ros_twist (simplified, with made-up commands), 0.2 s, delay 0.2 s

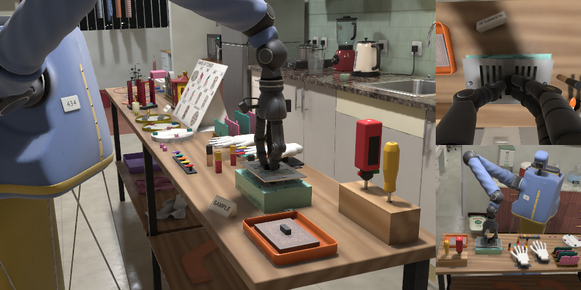R 749 -98 949, 0 -1 -100, -49 87 -1, 9, tips 0 -16 176, 15 15 178, -15 16 178. Base. Camera 950 -1260 1300, -27 93 -25, 96 27 -4

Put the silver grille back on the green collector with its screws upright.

twist: {linear: {x: 0.000, y: -0.001, z: -0.002}, angular: {x: 0.00, y: 0.00, z: 0.00}}
gripper: {position: 0.000}
thumb: {thumb_x: 0.000, thumb_y: 0.000, thumb_z: 0.000}
index: {index_x: 0.000, index_y: 0.000, index_z: 0.000}
middle: {middle_x: 0.000, middle_y: 0.000, middle_z: 0.000}
cmd_vel: {linear: {x: 0.000, y: 0.000}, angular: {z: 0.00}}
